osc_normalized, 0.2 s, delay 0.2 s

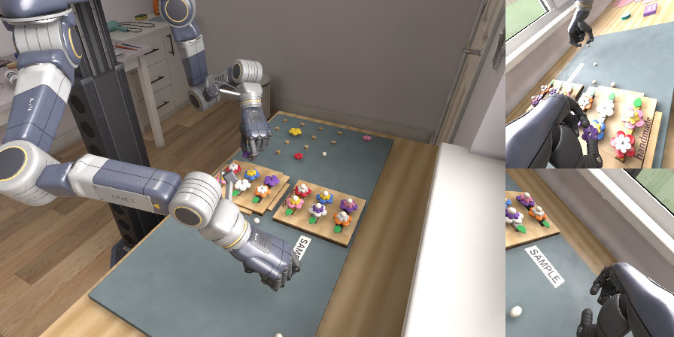R 629 -272 69, -2 5 -100, 95 32 0, 13, tips 17 27 107, 17 67 108, 6 44 74, -10 40 66, -21 39 59. L 402 39 86, -11 -14 -99, -77 64 -1, 11, tips 18 -29 107, 18 -64 108, 6 -45 63, -10 -41 57, -21 -40 52. Base. Camera 798 -617 614, -40 69 -60, 88 48 -3

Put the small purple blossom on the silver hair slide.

[0.115, -0.193, -0.036, -0.030, -0.019, -0.033, 0.71, 0.000, 0.000, 0.000, 0.000, 0.000, 0.000, 0.000, 0.000, 0.000, 0.000, 0.000, 0.000, 0.000, 0.000, 0.000, 0.051, -0.136, -0.013, 0.000, -0.003, 0.088, 1.00, 0.000, 0.000, 0.000, 0.000, 0.000, 0.000, 0.000, 0.000, 0.000, 0.000, 0.000, 0.000, 0.000, 0.000, 0.000, 0.000, 0.000, 0.000]
